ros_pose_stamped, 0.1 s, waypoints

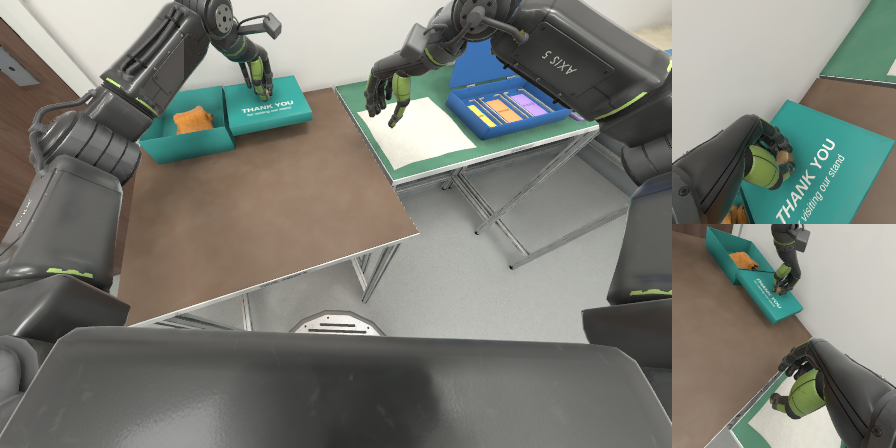R 524 -81 133, 0 1 -100, 74 68 1, 34, tips 15 22 124, 21 71 126, 4 72 125, -12 72 122, -28 74 109. L 680 207 87, 0 -1 -100, -100 8 0, 14, tips 16 -33 124, 22 -60 125, 3 -63 126, -12 -56 122, -28 -58 109. Base. Camera 91 2 417, 51 2 -86, 3 -100 0
right_pose: {position: {x: 0.5239, y: -0.0814, z: 0.1330}, orientation: {x: -0.402, y: -0.916, z: -0.004, w: 0.000}}
right_gripper: {position: 0.0342}
right_thumb: {thumb_x: 0.0146, thumb_y: 0.0223, thumb_z: 0.1244}
right_index: {index_x: 0.0210, index_y: 0.0715, index_z: 0.1256}
right_middle: {middle_x: 0.0043, middle_y: 0.0716, middle_z: 0.1252}
right_ring: {ring_x: -0.0123, ring_y: 0.0716, ring_z: 0.1216}
right_little: {little_x: -0.0280, little_y: 0.0742, little_z: 0.1092}
left_pose: {position: {x: 0.6795, y: 0.2072, z: 0.0865}, orientation: {x: 0.678, y: -0.735, z: 0.002, w: 0.002}}
left_gripper: {position: 0.0136}
left_thumb: {thumb_x: 0.0160, thumb_y: -0.0332, thumb_z: 0.1236}
left_index: {index_x: 0.0221, index_y: -0.0603, index_z: 0.1254}
left_middle: {middle_x: 0.0032, middle_y: -0.0633, middle_z: 0.1259}
left_ring: {ring_x: -0.0125, ring_y: -0.0557, ring_z: 0.1217}
left_little: {little_x: -0.0277, little_y: -0.0576, little_z: 0.1088}
base: {forward: 0.0000, left: 0.0000, turn_left: 0.000}

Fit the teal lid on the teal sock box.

right_pose: {position: {x: 0.5241, y: -0.0817, z: 0.1327}, orientation: {x: -0.398, y: -0.917, z: -0.002, w: -0.001}}
right_gripper: {position: 0.0341}
right_thumb: {thumb_x: 0.0147, thumb_y: 0.0221, thumb_z: 0.1244}
right_index: {index_x: 0.0210, index_y: 0.0718, index_z: 0.1255}
right_ring: {ring_x: -0.0123, ring_y: 0.0711, ring_z: 0.1216}
right_little: {little_x: -0.0280, little_y: 0.0744, little_z: 0.1092}
left_pose: {position: {x: 0.6717, y: 0.2276, z: 0.1408}, orientation: {x: 0.681, y: -0.732, z: 0.001, w: 0.002}}
left_gripper: {position: 0.0000}
left_thumb: {thumb_x: 0.0197, thumb_y: -0.0582, thumb_z: 0.1135}
left_index: {index_x: 0.0205, index_y: -0.0446, index_z: 0.1198}
left_middle: {middle_x: 0.0047, middle_y: -0.0497, middle_z: 0.1205}
left_ring: {ring_x: -0.0125, ring_y: -0.0556, ring_z: 0.1217}
base: {forward: 0.0006, left: 0.0001, turn_left: 0.000}
